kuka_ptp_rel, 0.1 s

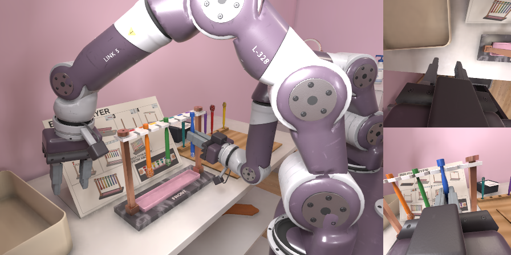R joints -51 27 42 107 51 -97 -4, 460 36 198, 98 0 18, 0 -100 0, 11. L joints 29 14 18 89 1 44 -39, 467 411 204, 24 12 -96, -16 -97 -16, 42. Torso joints 637. Base. Camera -13 567 486, 63 -70 -35, -75 -67 -1

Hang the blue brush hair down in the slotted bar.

R: PTP_REL {A1 0.58, A2 0.34, A3 -0.21, A4 -0.44, A5 -0.60, A6 0.24, A7 -0.21}
R: GRIP(0.1)
